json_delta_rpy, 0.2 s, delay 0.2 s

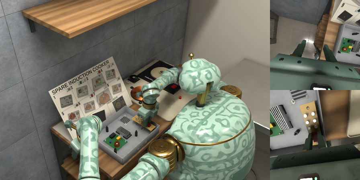R 385 10 54, 4 1 -100, 6 -100 -1, 17. L 401 403 153, 37 2 -93, 6 -100 0, 59. Base. Camera -297 812 1079, 55 -57 -61, -71 -70 1

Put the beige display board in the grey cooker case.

{"right": {"position": {"x": 0.4, "y": 0.2, "z": -3.5}, "grip": 0.00}}
